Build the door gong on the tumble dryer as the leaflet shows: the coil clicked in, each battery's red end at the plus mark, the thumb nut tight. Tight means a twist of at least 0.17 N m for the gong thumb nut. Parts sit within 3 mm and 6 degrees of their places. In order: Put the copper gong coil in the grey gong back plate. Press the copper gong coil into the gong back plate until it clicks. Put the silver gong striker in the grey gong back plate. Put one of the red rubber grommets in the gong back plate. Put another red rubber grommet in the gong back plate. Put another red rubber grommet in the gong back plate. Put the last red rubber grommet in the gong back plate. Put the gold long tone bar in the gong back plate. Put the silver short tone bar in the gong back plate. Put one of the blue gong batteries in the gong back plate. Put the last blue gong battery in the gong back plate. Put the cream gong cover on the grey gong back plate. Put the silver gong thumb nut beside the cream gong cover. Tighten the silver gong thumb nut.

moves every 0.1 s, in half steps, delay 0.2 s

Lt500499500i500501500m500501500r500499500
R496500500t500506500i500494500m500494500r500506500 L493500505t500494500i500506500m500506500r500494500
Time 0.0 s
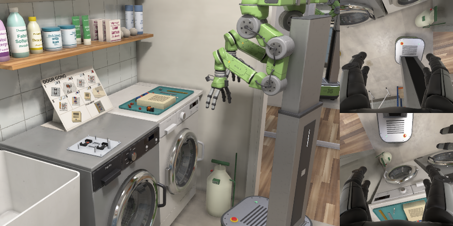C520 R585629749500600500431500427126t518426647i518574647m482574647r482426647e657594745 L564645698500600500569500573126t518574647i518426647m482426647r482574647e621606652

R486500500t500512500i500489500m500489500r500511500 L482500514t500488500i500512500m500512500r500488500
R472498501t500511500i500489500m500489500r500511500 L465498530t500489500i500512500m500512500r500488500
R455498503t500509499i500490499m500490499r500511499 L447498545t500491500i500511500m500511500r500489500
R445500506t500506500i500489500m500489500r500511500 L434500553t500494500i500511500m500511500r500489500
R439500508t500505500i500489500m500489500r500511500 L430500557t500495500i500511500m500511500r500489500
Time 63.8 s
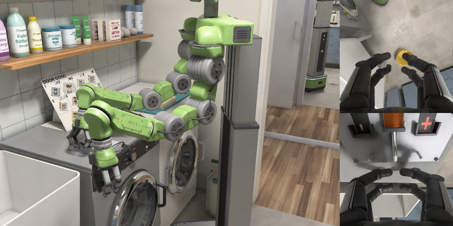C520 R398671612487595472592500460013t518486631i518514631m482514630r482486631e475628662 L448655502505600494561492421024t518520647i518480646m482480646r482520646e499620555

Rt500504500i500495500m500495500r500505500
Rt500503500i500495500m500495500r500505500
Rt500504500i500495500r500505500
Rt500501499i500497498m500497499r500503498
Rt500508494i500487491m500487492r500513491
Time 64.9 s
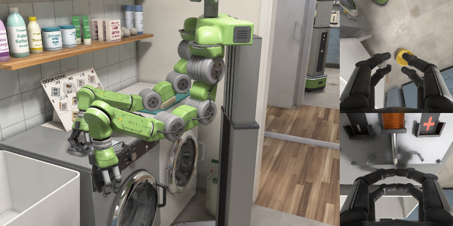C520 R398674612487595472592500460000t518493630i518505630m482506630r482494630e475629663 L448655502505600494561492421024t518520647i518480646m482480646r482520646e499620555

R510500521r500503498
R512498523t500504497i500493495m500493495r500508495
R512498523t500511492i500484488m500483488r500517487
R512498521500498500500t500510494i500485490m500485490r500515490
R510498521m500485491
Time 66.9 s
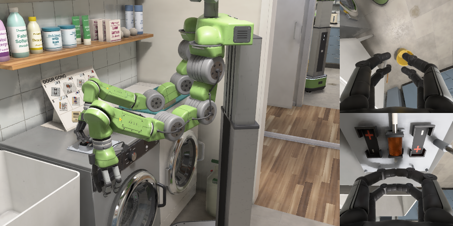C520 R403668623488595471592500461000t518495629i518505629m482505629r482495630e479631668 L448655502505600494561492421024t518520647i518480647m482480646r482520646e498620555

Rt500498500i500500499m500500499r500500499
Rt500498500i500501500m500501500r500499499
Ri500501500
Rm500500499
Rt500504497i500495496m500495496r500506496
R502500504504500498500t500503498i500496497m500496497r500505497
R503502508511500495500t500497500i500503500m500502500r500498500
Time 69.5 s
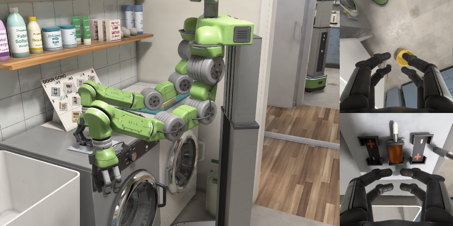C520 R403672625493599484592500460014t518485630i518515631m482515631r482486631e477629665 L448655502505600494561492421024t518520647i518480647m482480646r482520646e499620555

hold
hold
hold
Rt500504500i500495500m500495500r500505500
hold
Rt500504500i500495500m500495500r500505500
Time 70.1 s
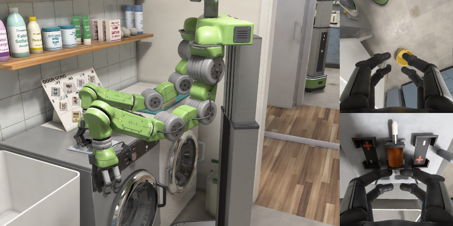C520 R404675625493599484592500460014t518485630i518515631m482515631r482486631e477630665 L448655502505600494561492421024t518520647i518480647m482480646r482520646e499620555

Rt500504500i500495500m500495500r500505500
Ri500495500m500495500r500505500
Rt500499500i500499500m500495500r500505500
Rt500500499i500497498m500498499r500502498
Rt500503497i500495496m500496496r500504496
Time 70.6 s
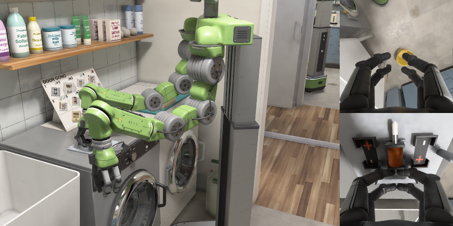C520 R404675625493599484592500460003t518490631i518509631m482508631r482493631e477630665 L448655502505600494561492421024t518520647i518480647m482480646r482520646e499620555

hold
Rt500504498i500494497m500496497r500505497
hold
hold
hold
hold
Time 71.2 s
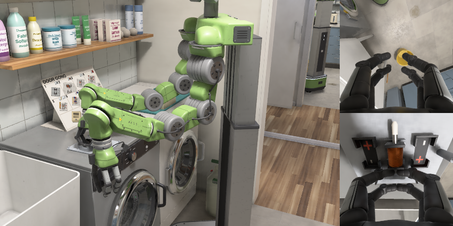C520 R404675625493599484592500460003t518490630i518508631m482506629r482494630e477630665 L448655502505600494561492421024t518520647i518480646m482480646r482520646e499620555

hold
hold
R500500500
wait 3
Rt500502499i500497498m500498499r500502499
Rt500500501i500499500m500499500r500501500
Rt500499500i500501500m500501500r500499500
Rt500498500i500502500m500502500r500498500
Rt500497500i500503500m500502500r500497500
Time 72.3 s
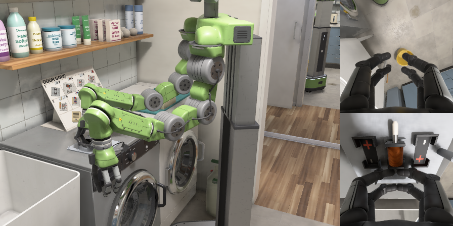C520 R403675625493599484592500460003t518490631i518509631m482507630r482494630e477630665 L448655502505600494561492421024t518520647i518480647m482480646r482520646e498620555

Rt500496500i500504500m500503500r500497500
Ri500505500m500505500r500495500
Rm500505500r500495500
Ri500502500
Rm500502501
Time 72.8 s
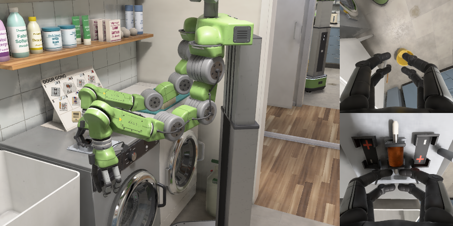C520 R403675625493599484592500460012t518485631i518513631m482511630r482489630e477630665 L448655502505600494561492421024t518520647i518480647m482480646r482520646e499620555

hold
hold
Rr500499500
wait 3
R502488500
R502472500
R502460502
R502458502
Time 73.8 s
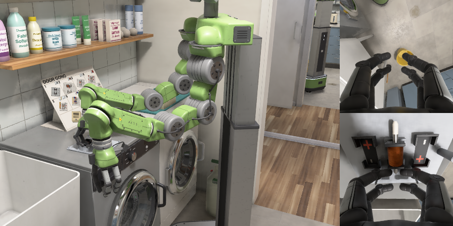C520 R403675625493599484592500460014t518485631i518515631m482514631r482486630e477629665 L448655502505600494561492421024t518520647i518480647m482480646r482520646e499620555

R502468502
R502484502
hold
hold
hold
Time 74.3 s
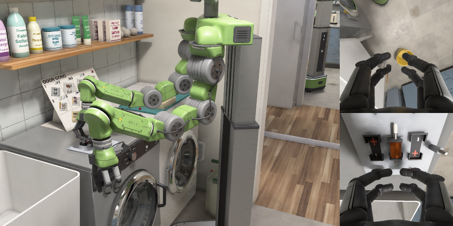C520 R403666625493598484592500460014t518485631i518515631m482514631r482486630e476626664 L448655502505600494561492421024t518520647i518480647m482480646r482520646e499620555

hold
Rt500498502i500502502m500503502r500498503
Rt500486512i500514512m500515512r500486512
Rt500467517i500536518m500536518r500464518
Rt500450514i500549514m500549514r500451514
Rt500459505i500544504m500544504r500456504
Rt500472498i500528498m500528498r500472498
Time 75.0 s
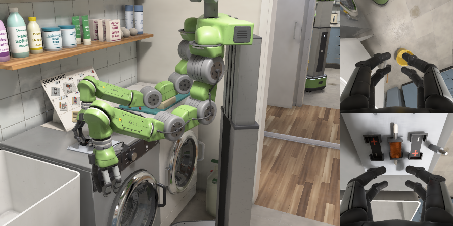C520 R403666625493599484592500460058t518463646i518537646m482537646r482463646e476626664 L448655502505600494561492421024t518520647i518480647m482480646r482520646e499620555

hold
Rt500495499
hold
hold
R503486506t500511500i500494500m500495500r500506500
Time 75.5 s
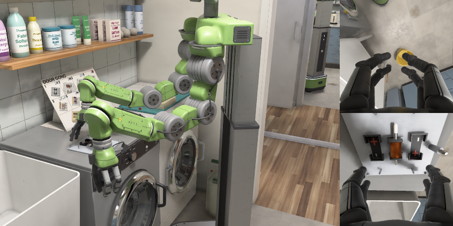C520 R403666625493599484592500460126t518426647i518574647m482574647r482426647e476626664 L448655502505600494561492421024t518520647i518480647m482480646r482520646e499620555

R504474517t500512500i500489500m500489500r500512500
R506474539502496498500t500511500i500489500m500489500r500512500
R507482565504494498500t500507499i500490499m500489499r500511499
R511488588506494497500t500506500i500489500m500489500r500511500
R511488604508494497500t500505500i500489500m500489500r500512500
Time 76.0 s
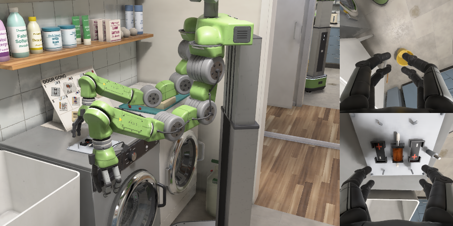C520 R404662630494599485592500462108t518438647i518563647m482563647r482438647e476625666 L448655502505600494561492421024t518520647i518480647m482480646r482520646e499620555

R512488610510492497500t500505500i500488500m500488500r500513500
R512488610511492495500t500506500i500489500m500489500r500512500
R512488610511492495500t500507500i500489500m500489500r500512500e512472538 Le498502500
R512486610511492495500t500508500i500488500m500488500r500512500
R514488610510492497500t500509500i500488500m500488500r500512500
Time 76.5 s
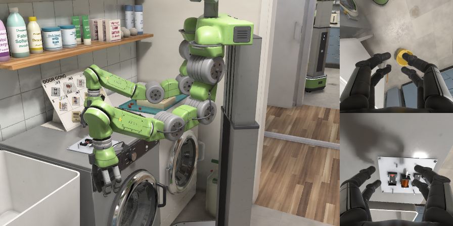C520 R407659658497600492595500468083t518447647i518546647m482546647r482456647e480623676 L448655503505600494561492421024t518520647i518480647m482480646r482520646e499620555

R516490610508492497500t500509500i500488500m500488500r500512500
R518488611510492497500t500509500i500488500m500488500r500512500
R520490611510492497500t500511500i500488500m500488500r500512500
R524492609510492497500t500512500i500489500m500489500r500505500
R529494608510492497500t500512500i500494500m500494500r500505500
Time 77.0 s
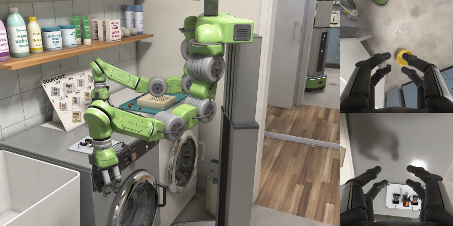C520 R410656684499600499597500474055t518459647i518531647m482531647r482472647e484618686 L448655502505600494561492421024t518520647i518480647m482480646r482520646e498620555

R533494604510492497500t500513500i500496500m500496500r500503500
R537494605510492497500t500504499i500493498m500493498r500507498
R541496603510492497500t500514495i500477491m500477491r500523491
R543500603510492497500t500504500i500499500m500499500r500500501
R545500601510492497500t500511497i500490496m500490496r500510496
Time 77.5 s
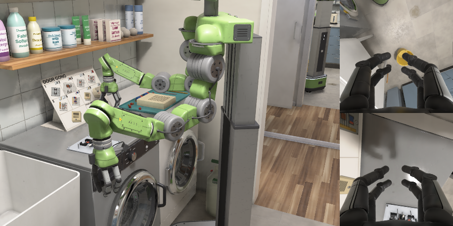C520 R419655715501600508598500482025t518477646i518518646m482518646r482482646e490615694 L448655503505600494561492421024t518520647i518480647m482480646r482520646e498620555

R545498601510492499500t500497502i500512504m500512504r500488504
R546498599512492499500r500492502
R546500599512492499500
R544498599510492499500t500498501
R545498601510492499500
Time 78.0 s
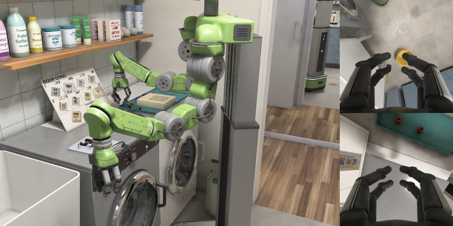C520 R431655742501599517599500490019t518482646i518517646m482517646r482483646e496616700 L448655503505600494561492421024t518520647i518480647m482480646r482520646e498620555

R544498599510492499500
R543500601510492499500
R543500601512492499500
R543502601512494499500
R541502601512492501500
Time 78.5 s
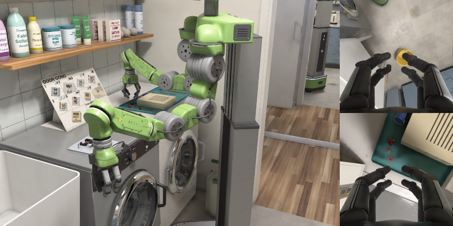C520 R441654767501597524600500497023t518480647i518519646m482519646r482481646e499617708 L448655503505600494561492421024t518520647i518480647m482480646r482520646e498620555

R537504601510492501500
R535504602510492501500
R535506604512492501500
R533508604512492501500
R531508602512492501500
